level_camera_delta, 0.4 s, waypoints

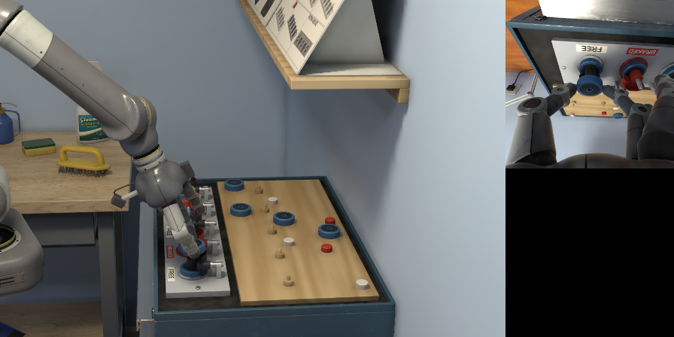R -109 708 1480, 41 91 5, -12 0 99, 47, tips 0 -36 176, 30 114 165, 0 34 178, -30 114 166. Base. Camera 799, 1 35 94, 100 -2 0

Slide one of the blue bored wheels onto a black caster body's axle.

R500516500500501500484t500506499i500491506m500491498r500490506 B500500500
